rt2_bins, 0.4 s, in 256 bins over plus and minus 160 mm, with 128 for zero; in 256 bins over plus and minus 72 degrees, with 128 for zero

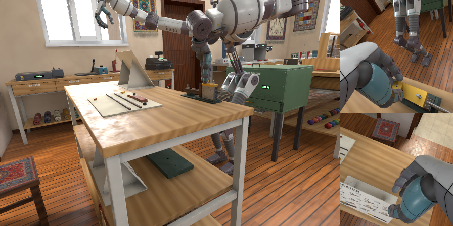R 854 -383 1298, -52 19 -84, 86 11 -50, 30, tips 21 33 153, 30 83 154, 6 83 154. L 579 518 928, -3 1 -100, 57 82 -1, 17, tips 21 -39 153, 35 -77 155, 9 -76 154. Camera 1108 1272 1034, -39 -88 -29, -91 42 -4

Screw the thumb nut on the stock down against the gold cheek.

0 128 128 128 128 128 128 192 128 128 128 128 128 128 128 128 128 128 128 128 128 128 129 251 128 130 129 129 126 129 128 128 128
